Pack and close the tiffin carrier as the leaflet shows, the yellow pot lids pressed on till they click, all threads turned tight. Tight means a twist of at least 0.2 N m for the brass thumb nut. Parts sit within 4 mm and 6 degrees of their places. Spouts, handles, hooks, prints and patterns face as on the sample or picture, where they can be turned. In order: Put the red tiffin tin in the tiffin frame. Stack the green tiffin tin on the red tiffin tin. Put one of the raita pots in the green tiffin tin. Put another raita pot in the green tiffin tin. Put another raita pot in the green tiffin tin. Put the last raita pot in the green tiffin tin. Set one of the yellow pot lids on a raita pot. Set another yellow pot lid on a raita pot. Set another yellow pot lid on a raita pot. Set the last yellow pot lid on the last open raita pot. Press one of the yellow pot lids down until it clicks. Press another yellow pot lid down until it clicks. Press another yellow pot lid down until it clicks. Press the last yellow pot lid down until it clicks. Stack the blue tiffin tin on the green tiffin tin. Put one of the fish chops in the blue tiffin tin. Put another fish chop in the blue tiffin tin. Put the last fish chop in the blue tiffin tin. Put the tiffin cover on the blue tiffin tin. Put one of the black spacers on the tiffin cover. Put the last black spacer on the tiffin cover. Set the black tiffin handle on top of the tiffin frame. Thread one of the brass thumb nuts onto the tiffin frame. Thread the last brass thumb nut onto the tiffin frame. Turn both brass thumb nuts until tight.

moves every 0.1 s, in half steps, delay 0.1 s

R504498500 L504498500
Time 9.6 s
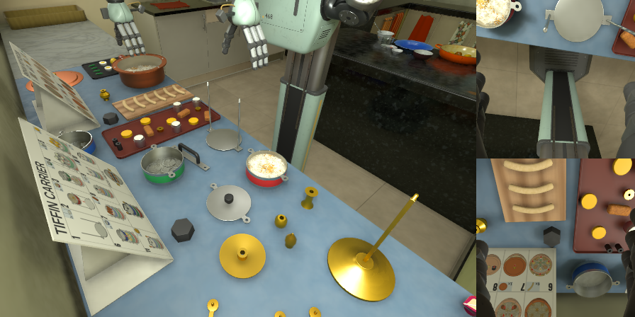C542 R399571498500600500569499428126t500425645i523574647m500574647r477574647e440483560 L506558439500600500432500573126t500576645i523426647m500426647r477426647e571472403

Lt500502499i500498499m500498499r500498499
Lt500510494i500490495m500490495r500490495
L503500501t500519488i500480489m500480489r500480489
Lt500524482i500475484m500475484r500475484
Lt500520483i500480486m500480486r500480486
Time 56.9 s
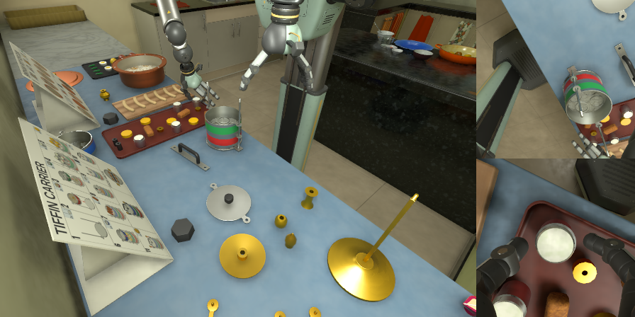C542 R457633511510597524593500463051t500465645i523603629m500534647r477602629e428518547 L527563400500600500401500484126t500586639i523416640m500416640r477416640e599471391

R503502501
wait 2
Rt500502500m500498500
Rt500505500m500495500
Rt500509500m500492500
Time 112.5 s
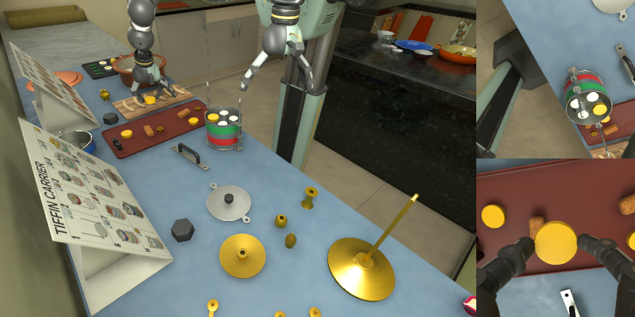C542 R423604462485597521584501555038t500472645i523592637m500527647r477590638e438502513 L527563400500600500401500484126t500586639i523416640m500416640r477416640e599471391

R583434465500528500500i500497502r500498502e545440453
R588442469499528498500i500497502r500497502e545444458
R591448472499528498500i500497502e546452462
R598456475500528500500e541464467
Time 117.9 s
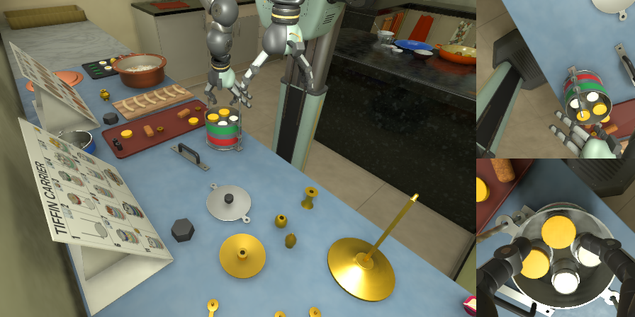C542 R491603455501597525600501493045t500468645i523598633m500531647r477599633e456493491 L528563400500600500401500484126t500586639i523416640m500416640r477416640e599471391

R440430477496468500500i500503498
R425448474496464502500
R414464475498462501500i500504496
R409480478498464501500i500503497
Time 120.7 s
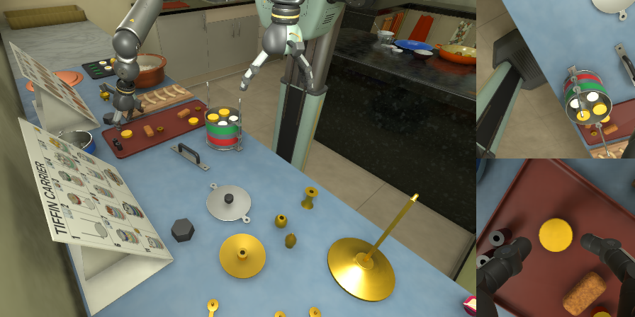C542 R395627451466594507521500598045t500468645i523602629m500531647r477598633e441523506 L528563400500600500401500484126t500585639i523416640m500416640r477416640e599471391

hold
hold
hold
R504498503
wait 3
R500510504t500496500m500503500
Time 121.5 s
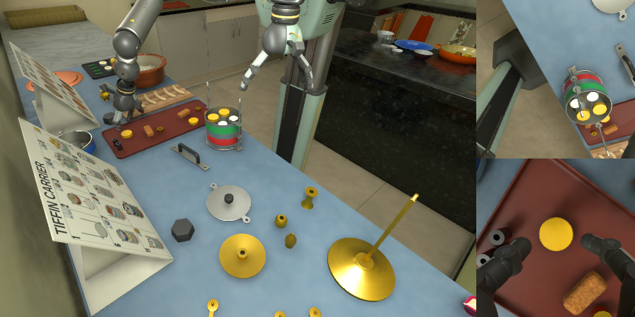C542 R395627450466594507521500598045t500468645i523602629m500531647r477598633e441523506 L527563400500600500401500484126t500585639i523416640m500416640r477416640e599471391

R498524505
R500540504497498499500t500497500
R499544503
R499536503
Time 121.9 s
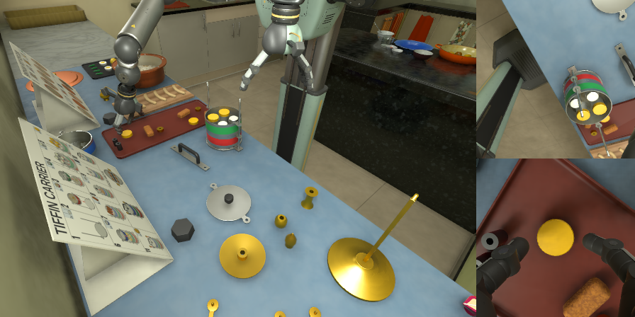C542 R395632451467594506520500598050t500465645i523602629m500533647r477598633e442526506 L528563400500600500401500484126t500586639i523416640m500416640r477416640e599471391

R501520502
R502508504
hold
hold
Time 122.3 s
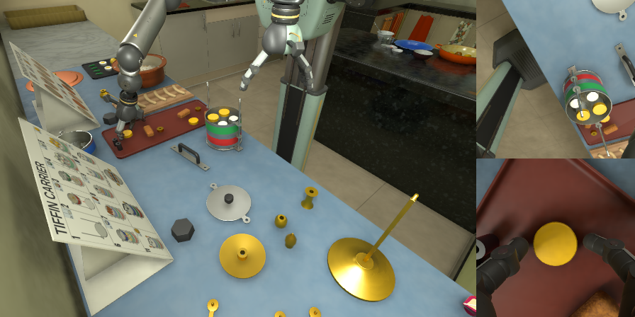C542 R395638451467594506520501598051t500465645i523602629m500534646r477598633e443530505 L528563400500600500401500484126t500586639i523416640m500416640r477416640e599471391

hold
Rt500502500m500499501
Rt500505500m500495500
Rt500509500m500492500
Rt500511500m500489500
Rt500503500m500496500
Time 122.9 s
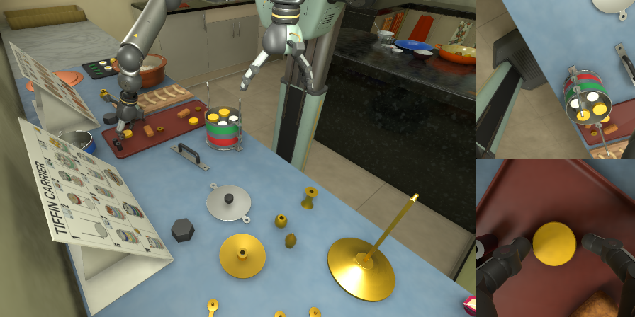C542 R395638451467594506520501598046t500468645i523602629m500531646r477598633e443530504 L528563400500600500401500484126t500585639i523416640m500416640r477416640e599471391

Rt500505499i500495504m500494499r500501499
R502500504i500494505r500499501
R502494504t500505499i500494505m500493499r500498502
R502482504i500494505r500498501
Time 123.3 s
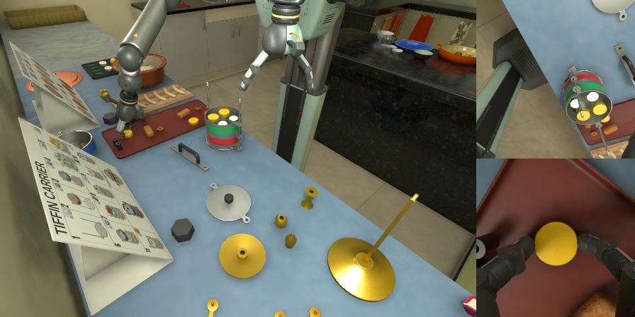C542 R395638451467594506520501598038t500471645i523599632m500527646r477597634e443530505 L528563400500600500401500484126t500586639i523416640m500416640r477416640e599471391

R502460504i500493505m500494499
R505442502500496500500t500504499i500494504
R515420503500486500500r500497502
R526406502500476500500r500496503
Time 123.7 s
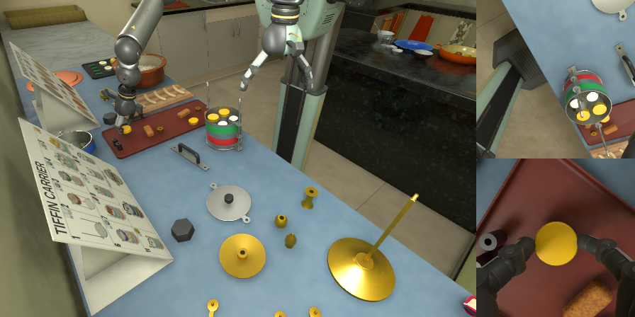C542 R396629451466594505517501599038t500472645i523591638m500527647r477594636e439521509 L527563400500600500401500484126t500585639i523416640m500416640r477416640e599471391

R537408501500470500500
R545418499502466499500
R552422500502464499500
R558428499499464498500
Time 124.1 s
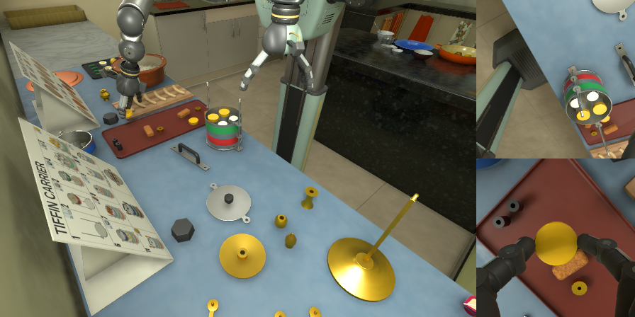C542 R402611450466594498497501600038t500472645i523590638m500527647r477591639e435509517 L527563400500600500401500484126t500585639i523416640m500416640r477416640e599471391

R564434497499464498500m500493498
R571438496502464499500t500505499i500499501r500499500
R573446497502464499500i500498502r500499501e503458514
R578450497500464500500t500504499m500494499r500498501
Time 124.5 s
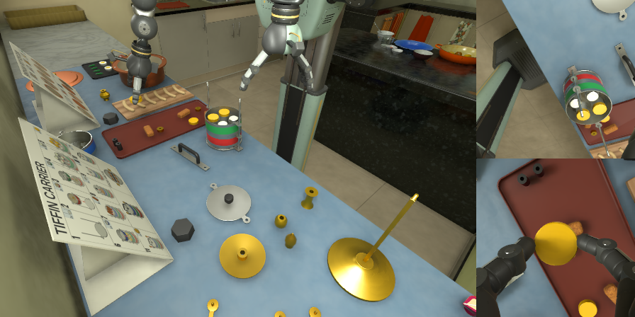C542 R416597449468594489469501595038t500472645i523590639m500527646r477590639e434498524 L527563400500600500401500484126t500586639i523416640m500416640r477416640e599471391

R582454497500462500500i500499500m500495499r500499500
R584458496499462498500i500502499r500501499
R586464495501464497500r500502499
R588470494502464499500i500502499r500502499
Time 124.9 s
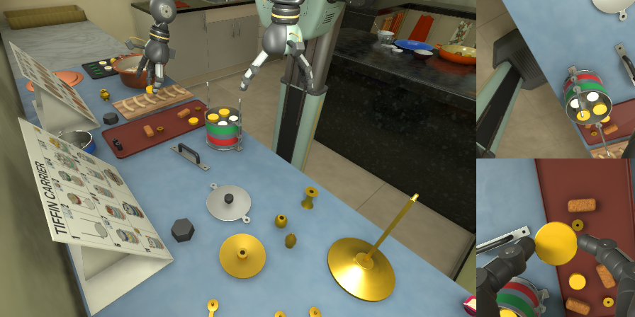C542 R434587448472594480443501583038t500472645i523589640m500527646r477588640e434491528 L528563400500600500401500484126t500585639i523416640m500416640r477416640e599471391

R590478495500464500500t500503499i500503497
R590484495499464498500i500504497
R591492497499464498500i500502498e512488480
R593498496499464498500i500498501
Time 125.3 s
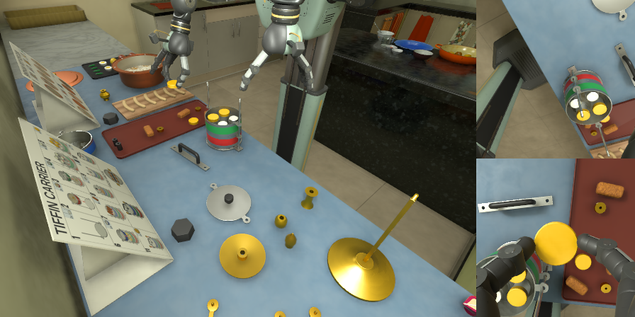C542 R453582447478594473423500564038t500472645i523593637m500527646r477590639e436487526 L528563400500600500401500484126t500586639i523416640m500416640r477416640e599471391

R590508495500462500500i500498501
R588518494500462500500i500498501
R582534497500464500500
R576548498501464497500
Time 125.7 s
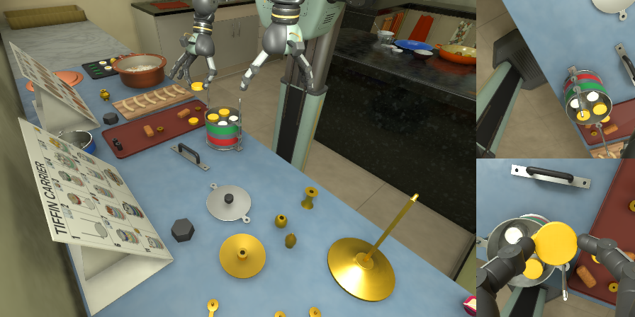C542 R473584445486594468408500540038t500472645i523592638m500527646r477590639e439486519 L528563400500600500401500484126t500585639i523416640m500416640r477416640e599471391

R563564498499466498500
R547574500500470500500
R530572502500480500500
R514560501499488498500e498544488
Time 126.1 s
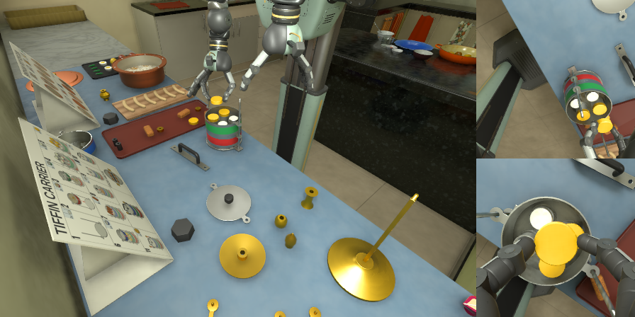C542 R488597444495594467401500515038t500472645i523591638m500527646r477590639e440496510 L528563400500600500401500484126t500585639i523416640m500416640r477416640e599471391

R506542503e499526494
R502526504e500518496
R500510504498500501500
hold
